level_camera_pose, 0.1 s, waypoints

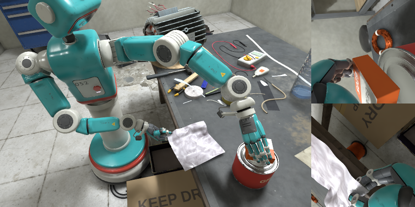R 3 535 434, 97 -21 -11, 21 98 -2, 0, tips 11 27 81, 16 36 82, 4 35 82, -6 27 41, -14 26 37. L 223 423 277, 58 79 -20, 33 0 95, 57, tips 12 2 82, 15 -64 82, 3 -64 83, -8 -77 76, -19 -75 63. Camera 552, -6 66 75, 100 10 0
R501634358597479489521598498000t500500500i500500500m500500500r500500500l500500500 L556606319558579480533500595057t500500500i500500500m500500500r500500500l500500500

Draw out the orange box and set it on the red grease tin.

R501634359597479489521598498000t500502499i500499500m500499500 L556609319558579480533500594041t500480501i500513500m499508500r500501500
